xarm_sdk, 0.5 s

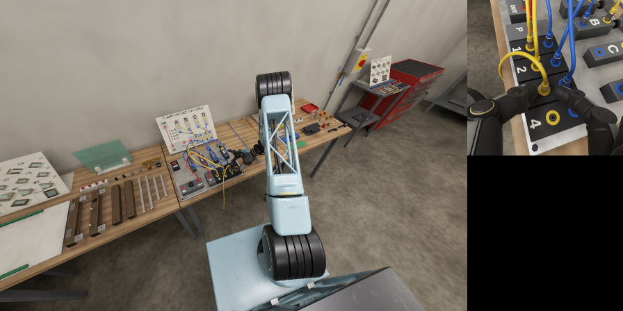R 662 -17 950, 14 72 -68, 99 -15 4, 22, tips 0 -23 176, 30 125 157, 0 21 178, -30 125 157. Base. Head -17 49. Camera 16 180 1834, 63 -20 -75, -30 -96 0
arm.set_servo_cartesian([661.9, -17.1, 950.2, 176.9, -47.1, 83.6])
arm.set_gripper_position(120)
arm.move_thumb(0.0, -23.4, 175.9)
arm.move_index(30.3, 124.8, 156.9)
arm.move_middle(0.0, 21.4, 177.6)
arm.move_ring(-30.3, 124.6, 157.1)
base.move(0.0, 0.0, 0.0)
head.move(-17.2, 48.7)

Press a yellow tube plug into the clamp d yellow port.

arm.set_servo_cartesian([612.3, -89.2, 1042.4, 178.1, -48.8, 96.7])
arm.set_gripper_position(131)
arm.move_thumb(0.0, -24.4, 175.9)
arm.move_index(30.3, 124.7, 157.0)
arm.move_middle(0.0, 22.5, 177.7)
arm.move_ring(-30.3, 124.6, 157.3)
head.move(-17.1, 48.7)
